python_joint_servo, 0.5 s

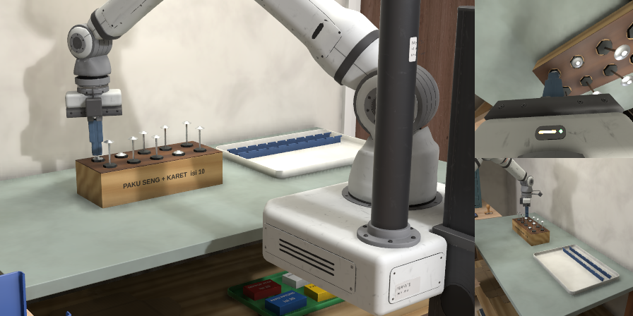R joints -24 47 79 -1 55 50, 645 256 98, -1 -1 -100, -44 -90 2, 0. Torso joints 573. Base. Camera -813 948 506, 78 -56 -26, -58 -81 0
arm.servo_j([-0.415, 0.821, 1.374, -0.009, 0.960, 0.881])
arm.gripper.move(0.000)
torso.move(0.573)
base.move(0.000, 0.000, 0.000)

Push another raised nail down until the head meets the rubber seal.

arm.servo_j([-0.445, 0.667, 1.525, -0.008, 0.960, 0.910])
torso.move(0.574)
